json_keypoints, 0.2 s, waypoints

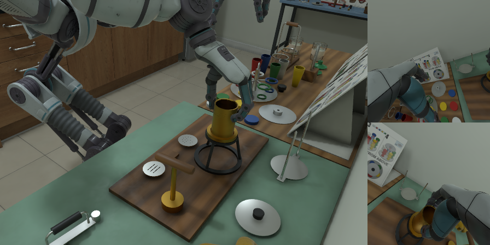R 706 -422 180, 0 1 -100, 92 -40 0, 51, tips 22 22 153, 34 94 155, 8 93 154. L 682 -119 344, 0 0 -100, -100 0 0, 119, tips 22 14 152, 30 -130 154, 6 -130 154. Camera 740 -1087 556, -17 82 -55, 97 24 6
{"right": {"points": [705.3, -423.5, 299.7, 673.2, -407.8, 179.8, 738.1, -435.9, 179.6], "thumb": [21.8, 22.4, 152.9], "index": [33.9, 94.0, 154.8], "middle": [8.2, 93.0, 154.4]}, "left": {"points": [682.1, -119.4, 464.4, 612.6, -119.4, 344.4, 751.6, -119.4, 344.3], "thumb": [21.5, 13.6, 151.9], "index": [29.9, -129.6, 153.6], "middle": [5.8, -130.2, 154.5]}}

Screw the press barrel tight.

{"right": {"points": [706.4, -424.0, 293.8, 684.4, -404.4, 174.1, 726.6, -442.9, 173.6], "thumb": [22.5, 49.0, 147.0], "index": [32.5, 80.1, 152.5], "middle": [8.0, 79.6, 151.2]}, "left": {"points": [683.2, -120.1, 463.8, 613.6, -120.0, 343.8, 752.6, -120.0, 343.8]}}
